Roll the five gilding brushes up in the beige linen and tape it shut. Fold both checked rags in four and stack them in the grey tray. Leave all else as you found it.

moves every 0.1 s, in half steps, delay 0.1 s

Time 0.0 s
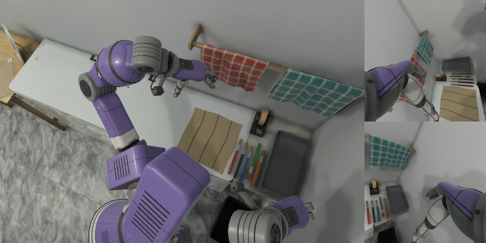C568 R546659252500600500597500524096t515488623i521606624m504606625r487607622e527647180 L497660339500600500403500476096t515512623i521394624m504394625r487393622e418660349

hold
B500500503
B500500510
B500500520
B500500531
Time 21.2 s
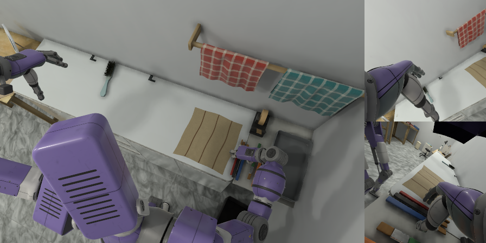C568 R548786310495600502409495540058t515511624i523583625m506584625r490540566e543734237 L393640342500600500460500408096t515512623i521394624m504394625r487393622e337637282

hold
hold
hold
hold
R500504500
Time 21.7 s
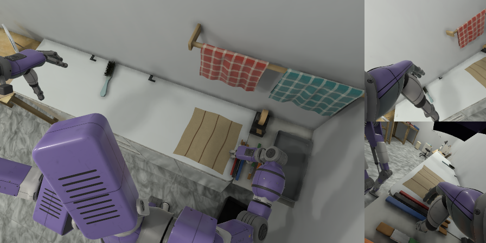C568 R548786310495600502409495540058t515511624i523583625m506584625r490540566e543735237 L393640342500600500460500408096t515512623i521394624m504394625r487393622e337637282

R500506500
R500508500
R500508500
R500506500
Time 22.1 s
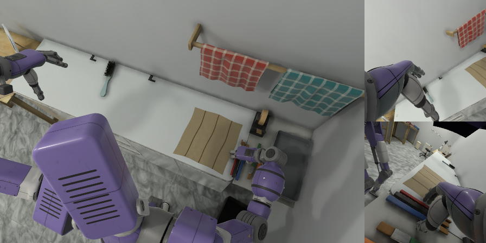C568 R548787310495600502409495540058t515511624i523583625m506584625r490540566e543735237 L393640342500600500460500408096t515512623i521394624m504394625r487393622e337637282

R500500500
hold
hold
hold
hold
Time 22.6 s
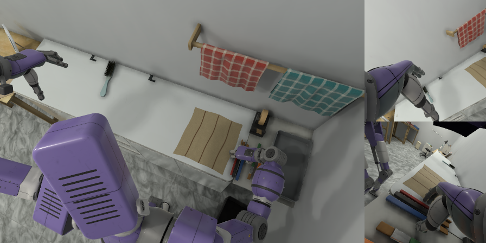C568 R548787310495600502409495540058t515510624i523583625m506584625r490540566e543735238 L393640342500600500460500408096t515512623i521394624m504394625r487393622e337637282

hold
R505492495500500498500
R509484492497500494500
R511480492497500494500
R511482492499500494500
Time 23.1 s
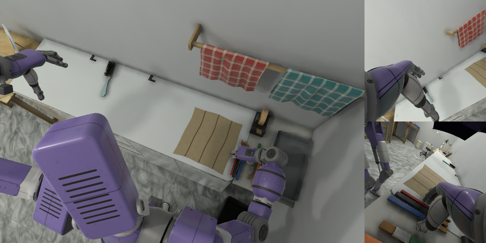C568 R549786309497600501409497540058t515510624i523583625m506584625r490540566e544734237 L393640342500600500460500408096t515512623i521394624m504394625r487393622e337637282

R507488495
hold
hold
hold
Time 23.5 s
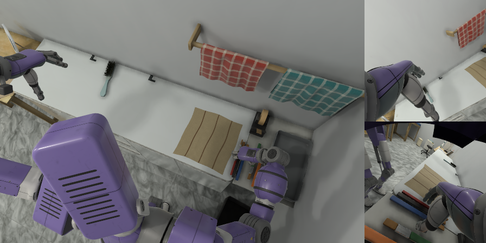C568 R550783308500600500409500541058t515510624i523583625m506584625r490540566e545733235 L393640342500600500460500408096t515512623i521394624m504394625r487393622e337637282

Rt500499500i500502500m500499500
Rt500494501i499507501m499488496
Rt500487501i496511501m499468479
Rt500483500i494517499m500463461
Ri494515497m501475457
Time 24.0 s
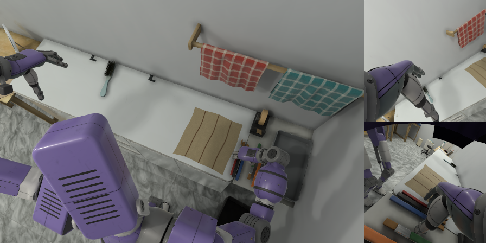C568 R550783308500600500409500540061t515501626i521593626m505560612r490540566e545733235 L393640342500600500460500408096t515512623i521394624m504394625r487393622e337637282

Rt500490498m501491475
Rm501497491
Ri499501500m500500495
hold
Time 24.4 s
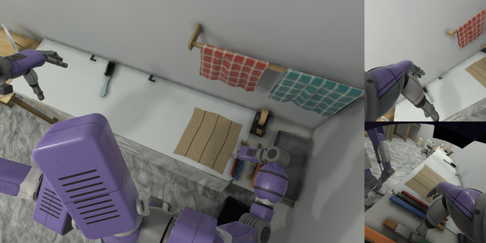C568 R550783308500600500409500540070t515489623i516605624m506543578r490540566e545733235 L393640342500600500460500408096t515512623i521394624m504394625r487393622e337637282

hold
Rt500507502i500492502
Rt500513502i500489502
R500502500t500515500i500489501
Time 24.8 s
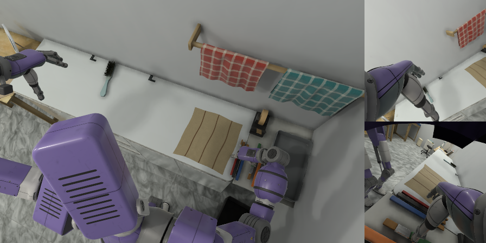C568 R550783308500600500409500540066t515491624i515601625m506544574r490540566e545733235 L393640342500600500460500408096t515512623i521394624m504394625r487393622e337637282

Rt500511497i500489494
Rt500508493i500490491
Rt500509486i500489484
Rt501510485i501489487
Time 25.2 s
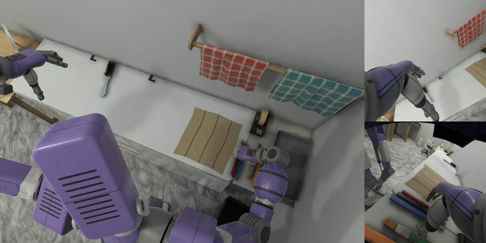C568 R550783308500600500409500540042t515507620i516585618m506544574r490540566e545733235 L393640342500600500460500408096t515512623i521394624m504394625r487393622e337637282

Rt501510489i501489492
Rt501512495i501490498
Rt501510498i501495499
Rt501508500i501495500
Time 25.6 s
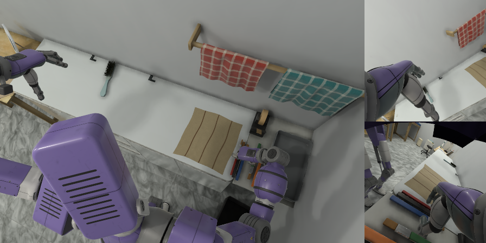C568 R550783308500600500409500540021t517521607i517571608m506544574r490540566e545733235 L393640342500600500460500408096t515512623i521394624m504394625r487393622e337637282

Rt499497499i500498499
Rt499498499i500496499m500500498r500500498
Rt500498500i500498500m501500500r499500500
Rt501503500m500500501r500500501
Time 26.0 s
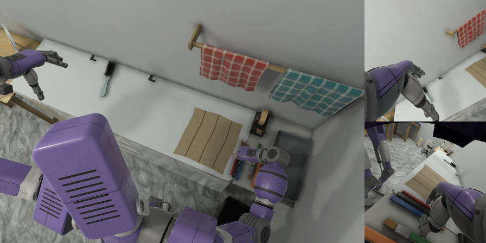C568 R550783308500600500409500540017t516523606i517567607m506544573r490540565e545733235 L393640342500600500460500408096t515512623i521394624m504394625r487393622e337637282

Rt501504501r500500501
Rt500501500i500499500
Rt500503499i501496499m500500499r500500499
Rt500500499i500499500m501500500r500500499
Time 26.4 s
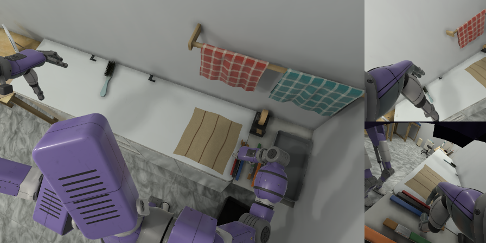C568 R550783308500600500409500540013t517526606i518565607m506544574r490540566e545733235 L393640342500600500460500408096t515512623i521394624m504394625r487393622e337637282

Rt500503499i500497499m500500499
Rt500501501i499502501m500500501r500500501
Rr500500501
R500502500
hold
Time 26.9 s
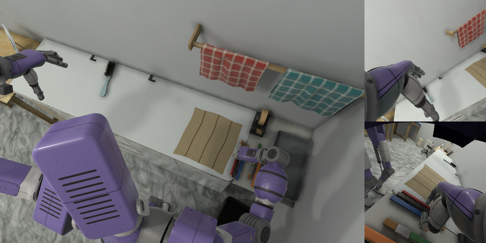C568 R550783308500600500409500540011t517528607i517566608m506543575r490540566e545733235 L393640342500600500460500408096t515512623i521394624m504394625r487393622e337637282

hold
hold
R500502498498500500500
hold
hold
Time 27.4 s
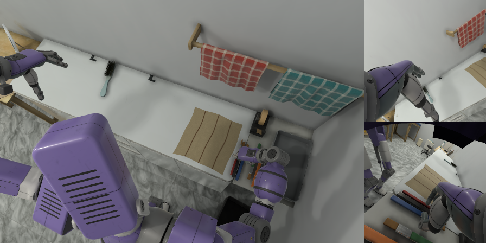C568 R550784308500600500409500540012t517528607i517566608m506543575r490540566e545733235 L393640342500600500460500408096t515512623i521394624m504394625r487393622e337637282

hold
R500502500
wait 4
R502502500
hold
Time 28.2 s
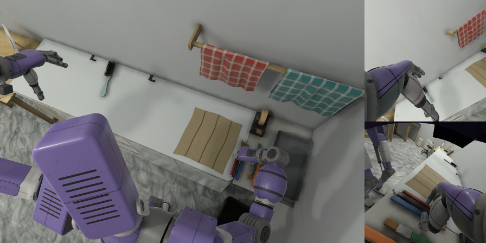C568 R550784308500600500409500540012t517528607i517566608m506543575r490540566e545733236 L393640342500600500460500408096t515512623i521394624m504394625r487393622e337637282

R500502500
hold
hold
R500500498
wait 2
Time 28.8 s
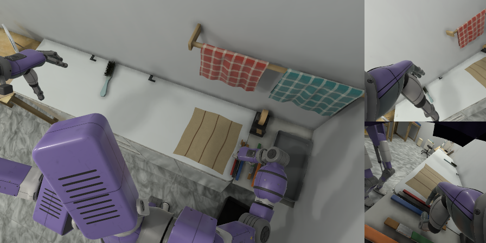C568 R550784308500600500409500540012t517528607i517566608m506543575r490540566e545733235 L393640342500600500460500408096t515512623i521394624m504394625r487393622e337637282

hold
R500502502t500495500i500505500
R498504502t499490500i499510499
R497506505t499489501i499511499
R495508505t498492500
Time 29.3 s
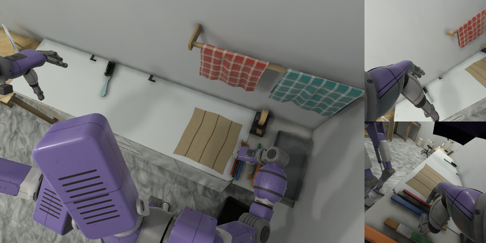C568 R550785308500600500409500540025t516519607i516575608m506544575r490540566e544734236 L393640342500600500460500408096t515512623i521394624m504394625r487393622e337637282

R495510505500502498500t499496500
R495510505
R495508507
R495508507
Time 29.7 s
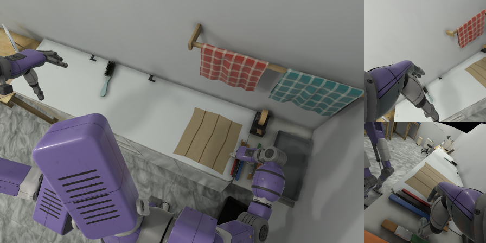C568 R549787309501600499409501541030t515516607i516578607m506544575r490540566e543734237 L393640342500600500460500408096t515512623i521394624m504394625r487393622e337637282

R495510505
R495510505
R497506505502500500500
R498504502
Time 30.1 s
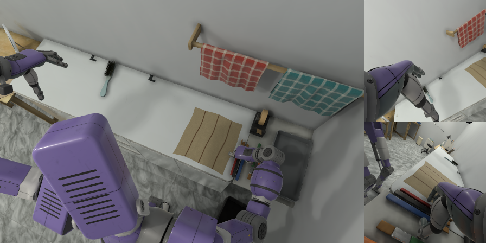C568 R548789310501600500409501541030t515516607i516578607m506544575r490540566e543735238 L393640342500600500460500408096t515512623i521394624m504394625r487393622e337637282

hold
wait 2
R500502500
R500506500
R500508500
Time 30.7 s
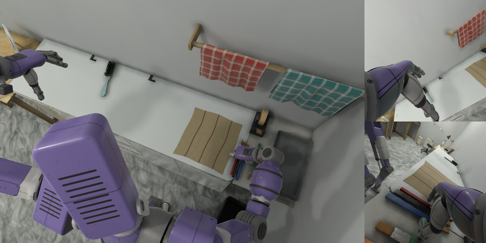C568 R548789311501600500409501541030t515516607i516578607m506544575r490540566e542735238 L393640342500600500460500408096t515512623i521394624m504394625r487393622e337637282

R500508500
R500508500
R500508500
R500508500
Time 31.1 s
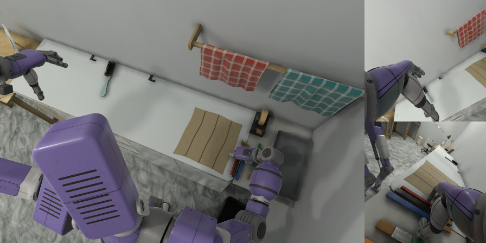C568 R548791311501600500409501541030t515516607i516578607m506544575r490540566e542735238 L393640342500600500460500408096t515512623i521394624m504394625r487393622e337637282

R500508500
R498508500
R500500500
hold
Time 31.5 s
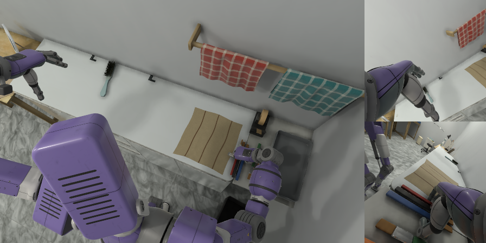C568 R548792311501600500409501541030t516516607i516578607m506544575r490540566e542736238 L393640342500600500460500408096t515512623i521394624m504394625r487393622e337637282

Rt501500500
hold
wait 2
Rt500505499i500495500
R498500500
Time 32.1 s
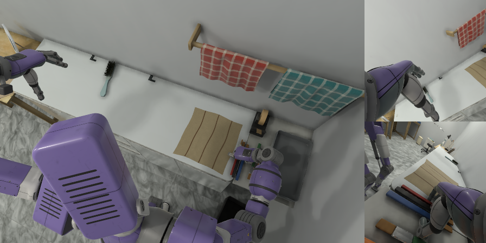C568 R548792311501600500409501541029t516516607i516577607m506544575r490540566e542736238 L393640342500600500460500408096t515512623i521394624m504394625r487393622e337637282

Ri500495500
Rt501503500i501495500
Rt501503500i501495500
Rt500501500i500500501
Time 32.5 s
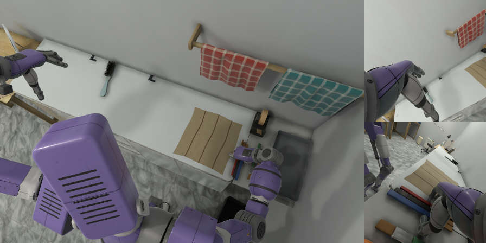C568 R548792311501600500409501541021t517521606i517571608m506544575r490540566e542736238 L393640342500600500460500408096t515512623i521394624m504394625r487393622e337637282

Ri500499500m500500499r500500499
Rt500502499i500497498m500500497r500500497
hold
Rt501503499i501495499m500500497r500500497
Rt500503499m500500497r500500497
Rm500500497r500500497
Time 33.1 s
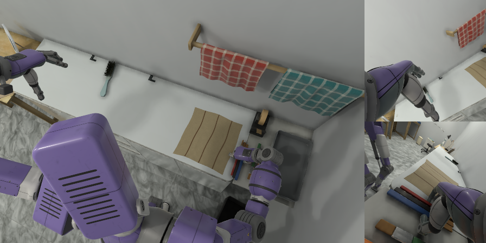C568 R548792311501600500409501541020t517522606i517571607m506544571r490540563e542736238 L393640342500600500460500408096t515512623i521394624m504394625r487393622e337637282

Rm500500497r500500497
Rm500500497r500501497
Rm500500497
Rm500500497
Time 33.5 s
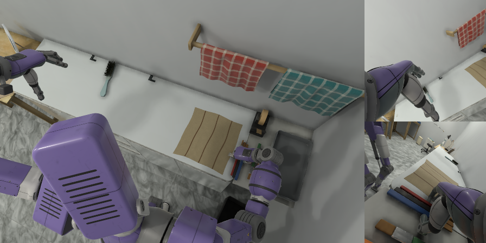C568 R548792311501600500409500541020t517522606i517571608m506544568r490541559e542736238 L393640342500600500460500408096t515512623i521394624m504394625r487393622e337637282

Rm500501498r500501499
hold
Rr500501499
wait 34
Ri500495498
hold
Ri501495498
Rt499502499
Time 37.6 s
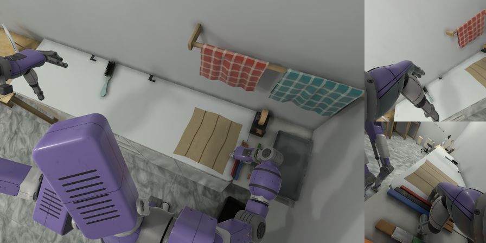C568 R548792311501600500409501541020t517522606i517571608m506545565r490542557e542736238 L393640342500600500460500408096t515512623i521394624m504394625r487393622e337637282

hold
hold
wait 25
R500498500
R500496500
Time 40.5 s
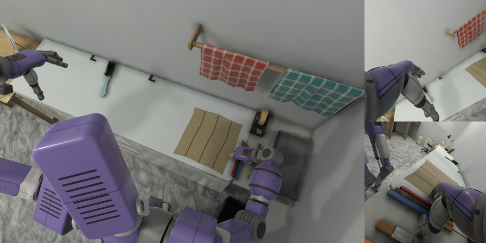C568 R548792311501600500409501541020t517522606i517571608m506545565r490542557e542736238 L393640342500600500460500408096t515512623i521394624m504394625r487393622e337637282

R500496500
R500494500
R500490500
R500486500
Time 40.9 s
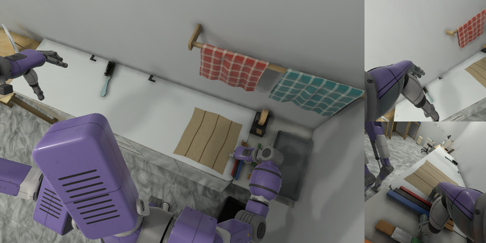C568 R548791311501600500409501541020t516522606i517571608m506545565r490542557e542735238 L393640342500600500460500408096t515512623i521394624m504394625r487393622e337637282

R502484500
R502486500
R500490500
hold
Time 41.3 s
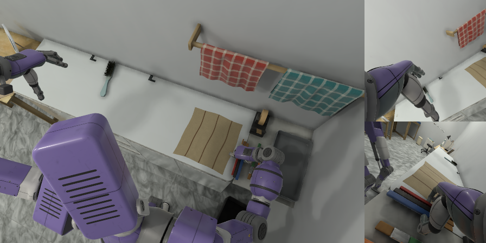C568 R548788311501600500409501541020t516522606i517571608m506545565r490542557e543735237 L393640342500600500460500408096t515512623i521394624m504394625r487393622e337637282

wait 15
Rt500502499
hold
hold
hold
hold
R496498503500506500500
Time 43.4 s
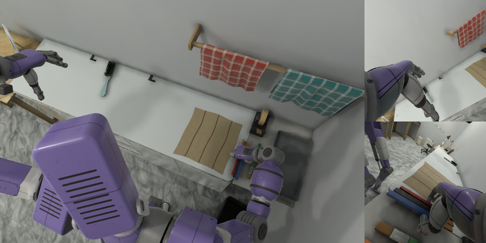C568 R548788311501600500409501541020t517522606i517571608m506545565r490542557e543735237 L393640342500600500460500408096t515512623i521394624m504394625r487393622e337637282

R489496504500512500500
R481496507500520500500
R477494508500526502500
R475494508500528502500
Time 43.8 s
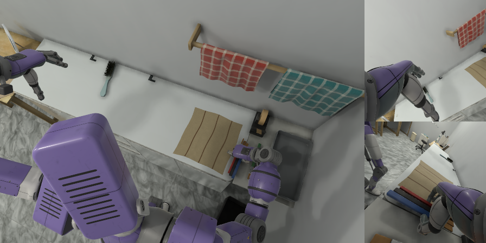C568 R544787312500600500416500554020t517522606i517571608m506545565r490542557e541737234 L393640342500600500460500408096t515512623i521394624m504394625r487393622e337637282

R473494509500526500500
R471494511500526500500
R471496511500528500500
R469496509500528500500
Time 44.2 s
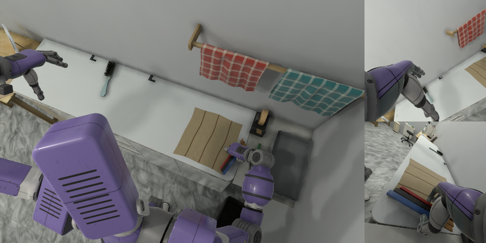C568 R539786314500600500427500568020t517522606i517571608m506545565r490542557e538739231 L393640342500600500460500408096t515512623i521394624m504394625r487393622e337637282

R469496509500528500500
R469498511500528502500
R468500512500528502500i500495498
R471500511500526500500
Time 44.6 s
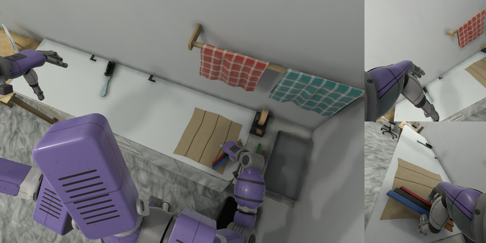C568 R531785316499600500446500584020t517522606i517571608m506545565r490542557e532744227 L393640342500600500460500408096t515512623i521394624m504394625r487393622e337637282

R471500511502526500500t500502500
R471500509500528500500
R471500509500528500500
R469502511500528498500
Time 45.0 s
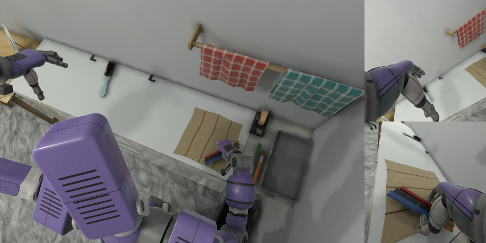C568 R525785319499600500464500593021t517522607i517571607m506545565r490542557e525747225 L393640342500600500460500408096t515512623i521394624m504394625r487393622e337637282

R468502512500528498500t500503499
R468502512500526500500e450520503
R468502512500526500500
R468502512500528500500
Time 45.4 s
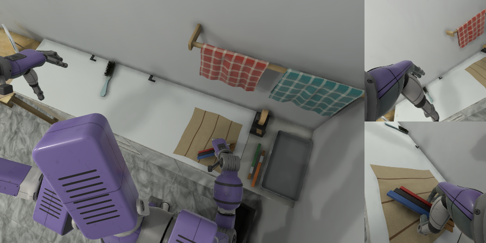C568 R519786321499600500482500598021t517522607i517571607m506545565r490542557e518751226 L393640342500600500460500408096t515512623i521394624m504394625r487393622e337637282

R468502512500528500500
R467502510500526500500e462510505
R469502509500526498500e478506502
R475502508500528498500e484504503
